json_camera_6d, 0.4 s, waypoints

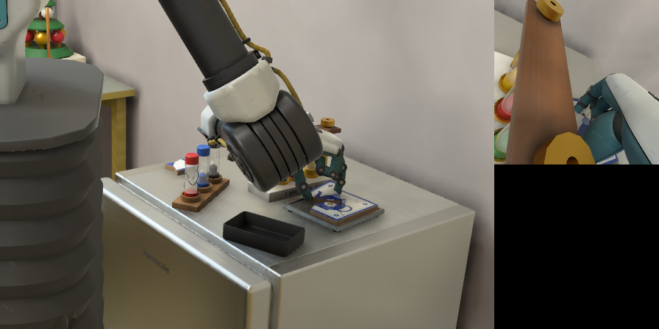R 128 43 1331, 14 93 34, 97 -19 13, 23, tips 16 20 124, 15 72 126, 6 45 63, -10 43 56, -22 42 51. Base. Camera 1251, 5 -94 -34
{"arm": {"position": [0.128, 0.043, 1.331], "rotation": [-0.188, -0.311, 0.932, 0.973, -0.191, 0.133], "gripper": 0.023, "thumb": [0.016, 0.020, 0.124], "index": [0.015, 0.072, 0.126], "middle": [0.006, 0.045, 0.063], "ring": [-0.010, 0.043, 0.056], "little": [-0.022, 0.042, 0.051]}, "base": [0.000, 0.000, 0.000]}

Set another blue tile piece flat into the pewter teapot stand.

{"arm": {"position": [0.128, 0.041, 1.331], "rotation": [-0.188, -0.312, 0.931, 0.973, -0.191, 0.133], "gripper": 0.028, "thumb": [0.016, 0.016, 0.124], "index": [0.015, 0.076, 0.126], "middle": [0.006, 0.045, 0.063], "ring": [-0.010, 0.043, 0.056], "little": [-0.022, 0.041, 0.051]}, "base": [0.000, 0.000, 0.000]}
